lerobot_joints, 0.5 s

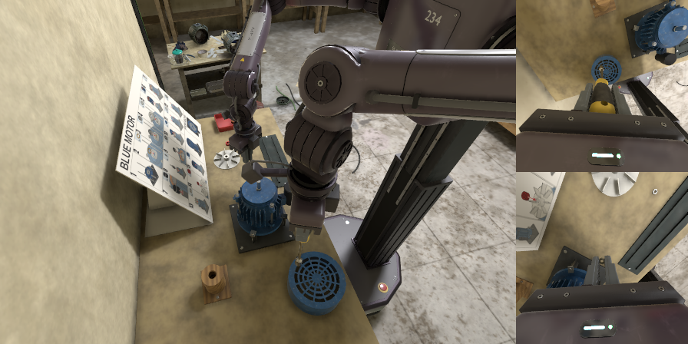R joints 87 34 -120 91 -57 -4 21, 470 -177 149, 0 0 -100, -81 -59 -1, 9. L joints 131 48 -131 113 -72 21 123, 448 246 386, -1 -1 -100, -42 -91 1, 32. Torso joints 911. Base. Camera 577 473 821, -14 -65 -75, -97 25 -3
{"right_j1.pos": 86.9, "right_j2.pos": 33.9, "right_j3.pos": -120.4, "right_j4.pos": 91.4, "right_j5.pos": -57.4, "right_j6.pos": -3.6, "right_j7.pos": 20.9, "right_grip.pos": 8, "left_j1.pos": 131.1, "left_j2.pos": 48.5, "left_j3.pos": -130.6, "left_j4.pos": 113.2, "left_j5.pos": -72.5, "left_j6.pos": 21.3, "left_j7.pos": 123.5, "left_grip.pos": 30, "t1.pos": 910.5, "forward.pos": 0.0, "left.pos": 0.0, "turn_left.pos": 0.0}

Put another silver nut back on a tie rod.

{"right_j1.pos": 94.5, "right_j2.pos": 14.9, "right_j3.pos": -119.3, "right_j4.pos": 81.5, "right_j5.pos": -62.4, "right_j6.pos": 8.3, "right_j7.pos": -1.6, "right_grip.pos": 0, "left_j1.pos": 131.1, "left_j2.pos": 48.6, "left_j3.pos": -130.6, "left_j4.pos": 113.2, "left_j5.pos": -72.5, "left_j6.pos": 21.3, "left_j7.pos": 123.4, "left_grip.pos": 0, "t1.pos": 910.7, "forward.pos": 0.0, "left.pos": 0.0, "turn_left.pos": 0.0}
